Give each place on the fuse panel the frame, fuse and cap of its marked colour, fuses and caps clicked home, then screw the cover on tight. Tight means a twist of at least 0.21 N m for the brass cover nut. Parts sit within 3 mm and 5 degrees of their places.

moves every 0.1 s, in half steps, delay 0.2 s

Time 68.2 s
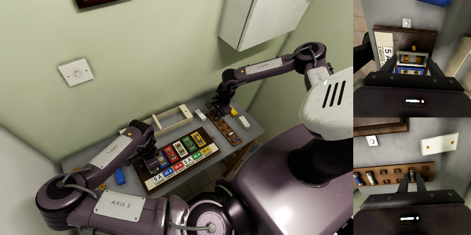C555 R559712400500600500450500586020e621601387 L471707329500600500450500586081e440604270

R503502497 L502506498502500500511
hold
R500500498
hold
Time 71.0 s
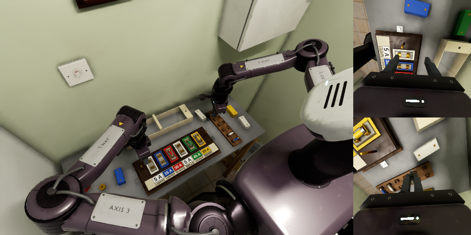C555 R550698393500600501492499600009e616598387 L458691336500600500450500586055e440598269

R454486449502536500500 L410522548
R454486449500536500500e446492496 L410522546502498502500
R454486449500536502500e441480491 L414522545
R453486451500536502500e444490492 L428526539500498502500
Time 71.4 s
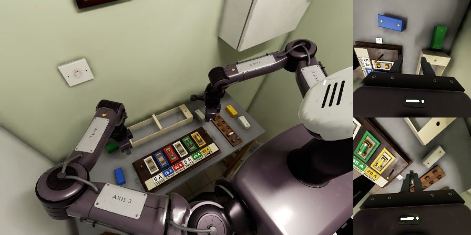C555 R539695382500600500520500598009e605597387 L438696346501600500448500586043e442600279

R452486448500538500500e439488489 L444532533
R454486449500538500500e438484484 L465532521
R453486451500536500500e442492483 L481526510
R452484448500536502500e441488479 L494512501
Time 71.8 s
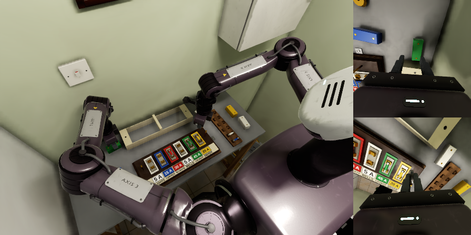C555 R528692371500600500547500588009e593594385 L422703355500600499447501585043e447605291

R454486449500536502500e444488477
R453486451500536500500e446498478
R455488451500536500500e444498473
R460494456500532500500e451492473 L504498501
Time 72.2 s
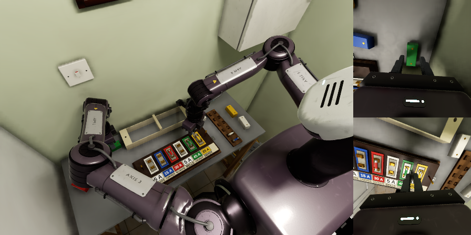C555 R517689360500600500569500572009e580592380 L420706355500600500447500585043e447606292

R465502464500528502500e455500474
R475516472500520502500
R485530482500512500500
R493538492500508500500
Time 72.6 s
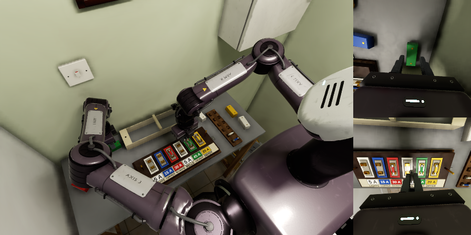C555 R507689350500600500584500554009e571592375 L420706356500600500447500585043e447606292

R501538496
R504528499
R504518499
hold
